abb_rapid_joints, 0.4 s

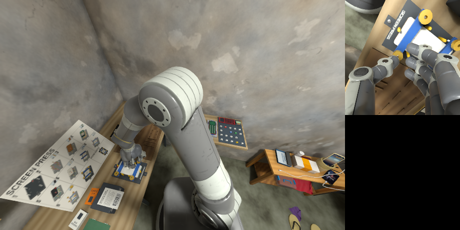R joints -45 25 12 123 -16 36 -53, 309 373 95, -1 4 -100, -26 97 4, 12, tips 0 -19 176, 30 16 178, 0 17 178, -30 16 178. Torso joints 763. Base. Camera 19 153 831, 67 -3 -74, -5 -100 0
MoveAbsJ [-44.8,25.2,11.8,123.1,-15.9,35.8,-53.0], vmax, fine, tool0;
g_MoveTo 12.2;
Set_thumb [0.0,-19.0,176.1];
Set_index [30.3,16.1,178.0];
Set_middle [0.0,16.5,178.3];
Set_ring [-30.3,16.4,178.0];
Set_torso [763.1];
Set_base [0.0,0.0,0.0];

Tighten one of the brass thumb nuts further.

MoveAbsJ [-41.5,27.3,14.2,123.5,-18.1,33.7,-62.5], vmax, fine, tool0;
g_MoveTo 8.5;
Set_thumb [0.0,-16.0,176.1];
Set_index [30.3,14.1,178.0];
Set_middle [0.0,13.5,178.3];
Set_ring [-30.3,14.4,178.0];
